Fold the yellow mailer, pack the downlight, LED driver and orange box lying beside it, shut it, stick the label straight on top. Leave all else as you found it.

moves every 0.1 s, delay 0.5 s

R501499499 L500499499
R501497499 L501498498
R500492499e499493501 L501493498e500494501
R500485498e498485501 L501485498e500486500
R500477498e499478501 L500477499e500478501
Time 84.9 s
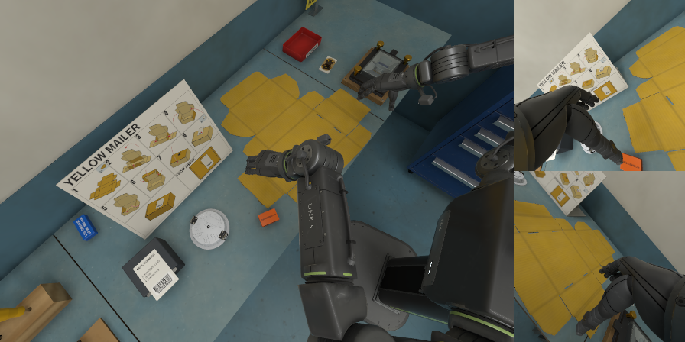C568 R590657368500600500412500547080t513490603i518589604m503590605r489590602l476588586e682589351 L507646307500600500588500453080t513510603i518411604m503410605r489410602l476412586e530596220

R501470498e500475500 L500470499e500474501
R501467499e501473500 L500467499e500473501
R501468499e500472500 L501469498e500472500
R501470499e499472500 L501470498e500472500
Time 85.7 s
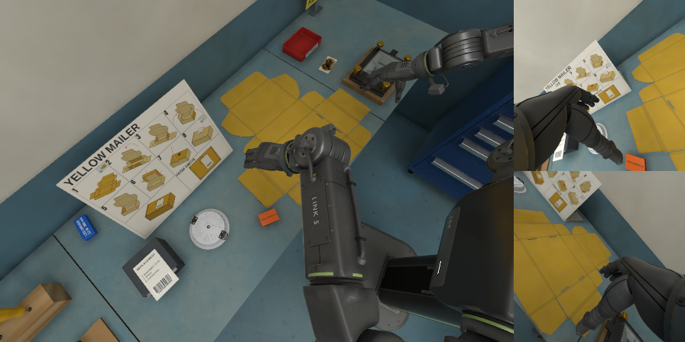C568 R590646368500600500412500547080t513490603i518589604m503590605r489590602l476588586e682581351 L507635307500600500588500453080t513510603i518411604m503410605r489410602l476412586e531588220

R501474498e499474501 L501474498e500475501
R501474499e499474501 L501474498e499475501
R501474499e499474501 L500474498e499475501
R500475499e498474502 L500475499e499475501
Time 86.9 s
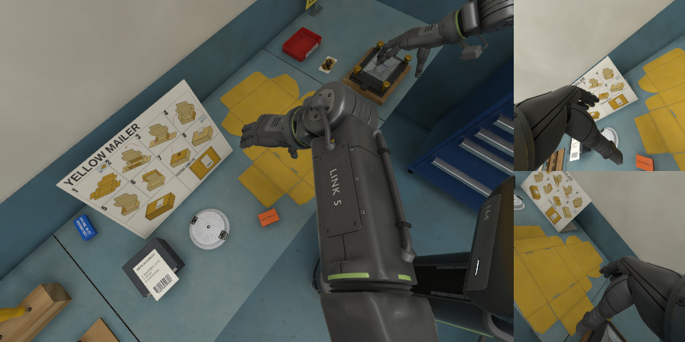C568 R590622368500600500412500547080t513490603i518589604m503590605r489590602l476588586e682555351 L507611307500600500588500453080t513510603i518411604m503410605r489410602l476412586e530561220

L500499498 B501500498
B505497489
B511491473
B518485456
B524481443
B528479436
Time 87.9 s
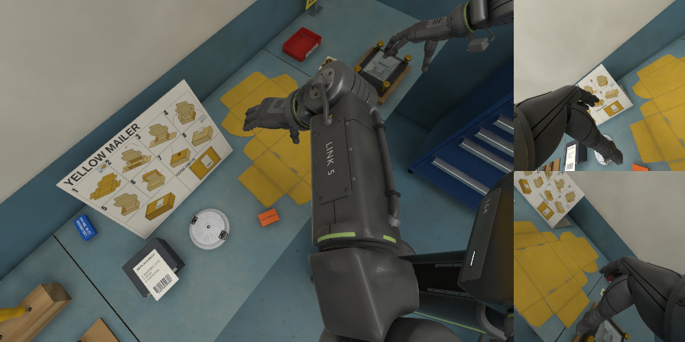C568 R597621375500600500415500553080t513490603i518589604m503590605r489590602l476588586e687554353 L509610320500600500585500447080t513510603i518411604m503410605r489410602l476412586e526561232

B507495483
hold
hold
hold
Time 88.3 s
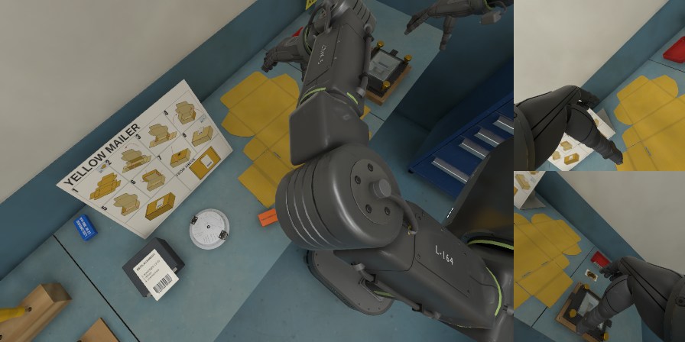C568 R616622395500600499427501568080t513490603i518589604m503590605r489590602l476588586e701554354 L520611358500600499573500432080t513510603i518411604m503410605r489410602l476412586e520561266

hold
hold
hold
R500499500
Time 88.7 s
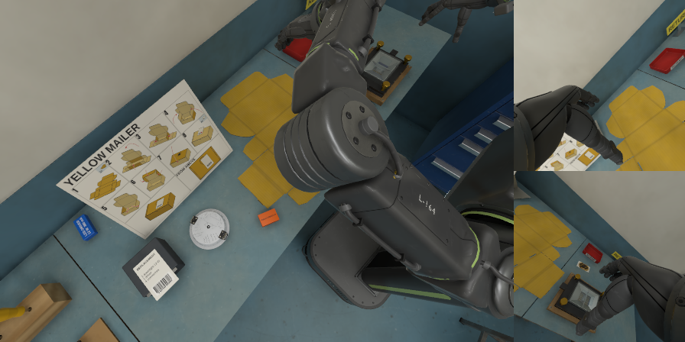C568 R624622400500600499431500573080t513490603i518589604m503590605r489590602l476588586e706554354 L526610369500600500569500427080t513510603i518411604m503410605r489410602l476412586e520561278

R500500502500499501500e504510507
R500503508500497502500e508520512
R499508514500496503500e511531518
R498513519500495504500e511541523
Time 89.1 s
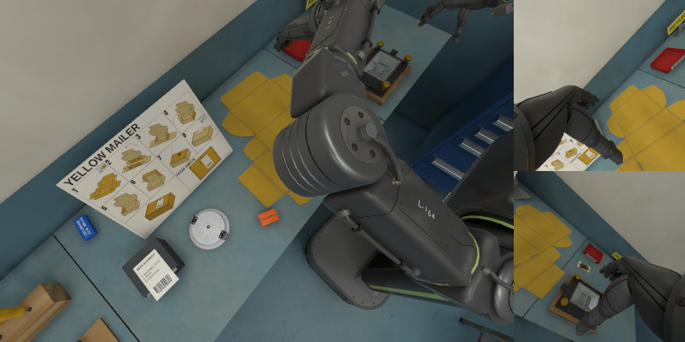C568 R624622400500600500431500573080t513490603i518589604m503590605r489590602l476588586e706554354 L526610369500600500569500427080t513510603i518411604m503410605r489410602l476412586e520561278

R496518522500493504500e511552527
R492525523499491504500e507562531
R486533523499489504500e501572534
R478541520498487504500e491578536
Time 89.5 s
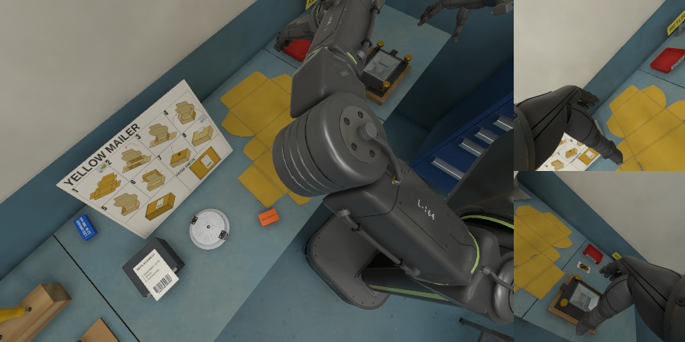C568 R624622401499600499430500572080t513490603i518589604m503590605r489590602l476588586e707557356 L525610368500600500569500427080t513510603i518411604m503410605r489410602l476412586e520561278

R468548515498484503500
R457553508498481502500e468584535
R446556499498478501500
R435555489499475500500
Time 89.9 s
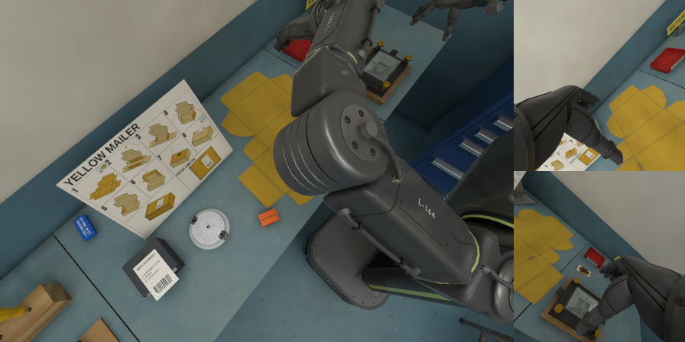C568 R622628409494600498425497566080t513490603i518589604m503590605r489590602l476588586e710573364 L526610369500600500569500427080t513510603i518411604m503410605r489410602l476412586e520561278

R426553477500472499500
R419548467501470499500
R416541458503468499500
R417533451504468499500
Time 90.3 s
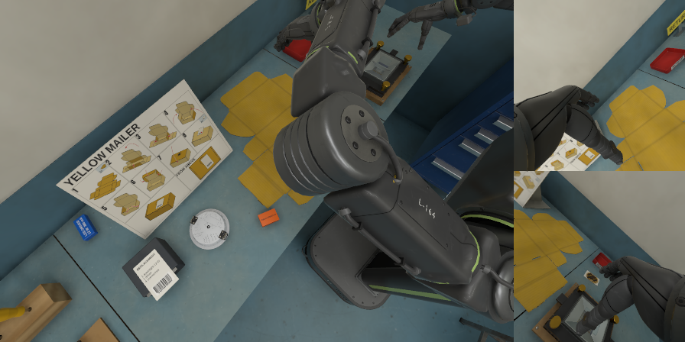C568 R613643415491599494415496552080t513490603i518589604m503590605r489590602l476588586e706599376 L526610369500600500569500427080t513510603i518411604m503410605r489410602l476412586e520561278

R422524446505468500500e420535498
R429517445506470500500e425526494
R438511447506473500500e433519490 L500499498
R449506453506477500500e443512490
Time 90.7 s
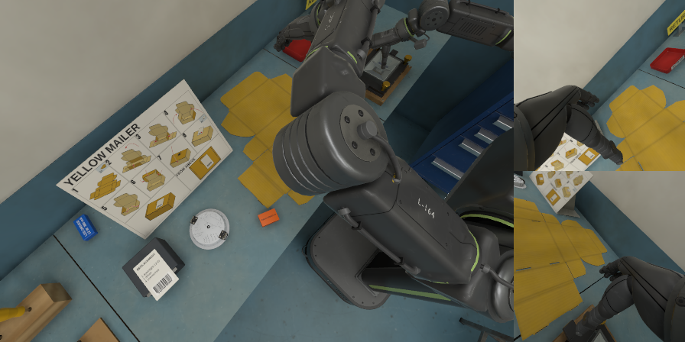C568 R590662409495599490403497524080t513490603i518589604m503590605r489590602l476588586e685625384 L526610369500600500569500427080t513510603i518411604m503410605r489410602l476412586e520561278

R460503460505481500500e454508490
R472501470504486501500
R483499481502491501500
R492499490
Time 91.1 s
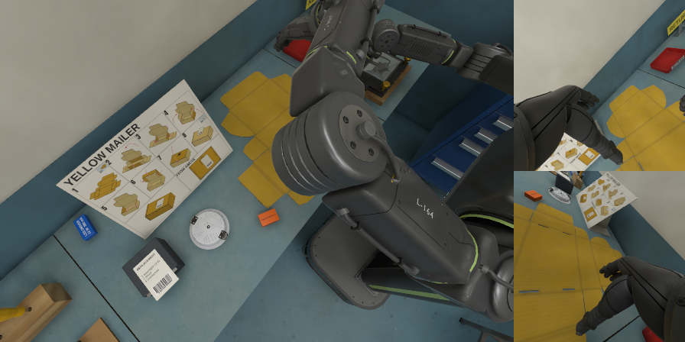C568 R563672393499600493401498487080t513490603i518589604m503590605r489590602l476588586e658638384 L525610369500600500569500427080t513510603i518411604m503410605r489410602l476412586e520561278

hold
R500499498
hold
hold
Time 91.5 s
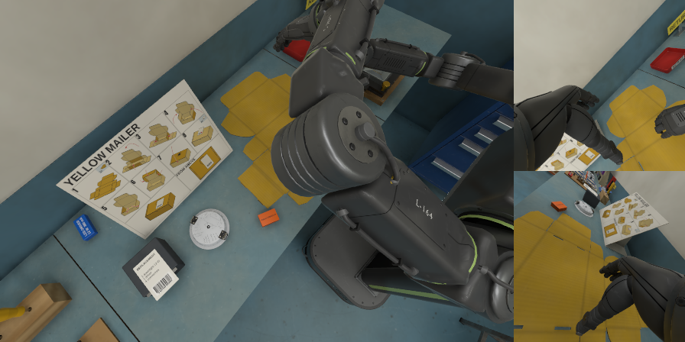C568 R548674379501600499407500463080t513490603i518589604m503590605r489590602l476588586e641642381 L525610368500600500569500427080t513510603i518411604m503410605r489410602l476412586e520561278

hold
hold
R501499499
R501499498
hold
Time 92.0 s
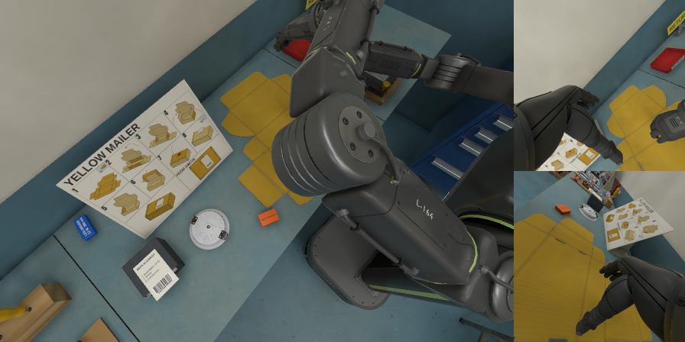C568 R546674376500600499408500460080t513490603i518589604m503590605r489590602l476588586e639642380 L525610368500600500569500427080t513510603i518411604m503410605r489410602l476412586e520561278

hold
R501499499
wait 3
Ri499500500m500493500r500498500
Ri497500500m500474495r500479500l501492504
Ri496500500m501455478r501453487l503466504
Ri496500500m502456461r502450465l506447486
Rm501473463r502466454l505455465
Rm501491478r501489468l503478463
Rr501498486l500497476
